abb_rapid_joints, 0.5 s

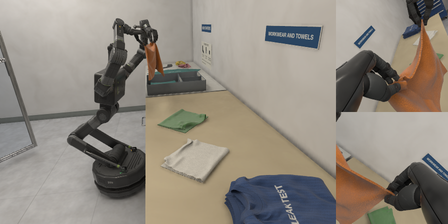R joints 149 23 -57 93 88 -106 59, 366 -36 1313, 36 11 -93, 89 28 37, 0, tips 15 37 125, 20 52 126, 4 51 127, -13 47 122, -28 49 110. L joints 146 53 -63 87 123 -89 7, 376 197 1309, 23 -31 -92, -56 74 -38, 3, tips 17 -35 124, 23 -53 126, 3 -54 126, -12 -47 122, -28 -49 109. Torso joints 165. Base. Camera 802 -1725 1458, -16 91 -37, 99 15 -6
T_ROB_R: MoveAbsJ [149.3,22.6,-57.1,93.2,88.1,-105.7,59.2], vmax, fine, tool0;
T_ROB_R: g_MoveTo 0.0;
T_ROB_R: Set_thumb [14.6,36.5,125.4];
T_ROB_R: Set_index [20.0,52.0,126.0];
T_ROB_R: Set_middle [4.2,50.6,127.5];
T_ROB_R: Set_ring [-12.8,46.7,121.8];
T_ROB_R: Set_little [-27.8,48.7,109.6];
T_ROB_L: MoveAbsJ [145.6,53.3,-63.5,86.6,123.2,-88.9,6.7], vmax, fine, tool0;
T_ROB_L: g_MoveTo 3.3;
T_ROB_L: Set_thumb [17.4,-35.2,124.3];
T_ROB_L: Set_index [23.3,-52.7,126.1];
T_ROB_L: Set_middle [3.4,-54.3,126.4];
T_ROB_L: Set_ring [-12.3,-47.0,121.6];
T_ROB_L: Set_little [-27.7,-48.9,109.0];
Set_torso [164.7];
Set_base [0.0,0.0,0.0];

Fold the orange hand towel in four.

T_ROB_R: MoveAbsJ [149.3,22.6,-57.1,93.2,88.1,-105.7,59.4], vmax, fine, tool0;
T_ROB_R: Set_thumb [16.7,59.6,116.7];
T_ROB_R: Set_index [19.6,39.6,121.0];
T_ROB_R: Set_middle [4.7,41.9,123.1];
T_ROB_R: Set_ring [-12.7,47.3,121.5];
T_ROB_L: MoveAbsJ [145.6,53.4,-63.4,86.6,123.3,-88.9,6.7], vmax, fine, tool0;
T_ROB_L: g_MoveTo 0.0;
T_ROB_L: Set_thumb [17.1,-57.0,116.0];
T_ROB_L: Set_index [19.8,-38.8,120.4];
T_ROB_L: Set_middle [4.3,-46.3,122.5];
T_ROB_L: Set_ring [-13.0,-47.3,122.1];
T_ROB_L: Set_little [-27.5,-49.6,109.0];
Set_base [-0.1,0.3,0.0];
